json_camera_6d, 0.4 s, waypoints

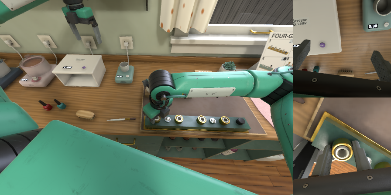R 43 91 486, 1 61 79, 76 -51 39, 36. L -281 -285 529, 0 61 79, 95 25 -20, 110. Base. Camera 1364, 0 -61 -79
{"right": {"position": [0.043, 0.091, 0.486], "rotation": [-0.645, -0.605, 0.467, 0.764, -0.515, 0.389], "gripper": 0.036}, "left": {"position": [-0.281, -0.285, 0.529], "rotation": [0.321, -0.748, 0.581, 0.947, 0.253, -0.197], "gripper": 0.110}, "base": [0.000, 0.000, 0.000]}

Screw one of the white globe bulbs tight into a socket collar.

{"right": {"position": [0.043, 0.088, 0.482], "rotation": [-0.665, -0.590, 0.458, 0.747, -0.530, 0.402], "gripper": 0.045}, "left": {"position": [-0.280, -0.285, 0.529], "rotation": [0.321, -0.748, 0.581, 0.947, 0.254, -0.197], "gripper": 0.110}, "base": [0.000, 0.000, 0.000]}
